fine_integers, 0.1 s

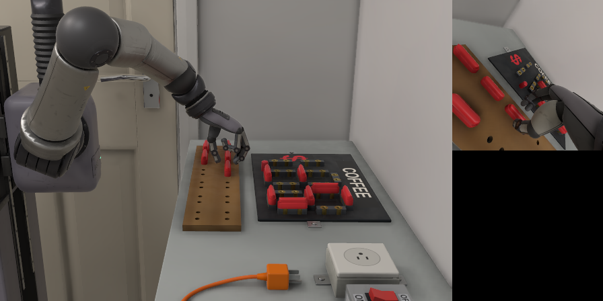R 406 -45 32, 0 0 -100, 100 -4 0, 25, tips 12 20 104, 20 58 105, 6 58 105, -8 34 55. Base. Camera 364 -1133 426, 3 94 -33, 100 -3 0
40601,-4469,3224,22617,21731,-22,2497,1228,2025,10411,1964,5780,10542,564,5784,10495,-815,3379,5506,0,0,0

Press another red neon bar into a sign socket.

40728,-4439,3128,22618,21743,-20,2544,1238,2035,10413,1954,5786,10568,562,5790,10492,-817,3377,5484,-15,8,1
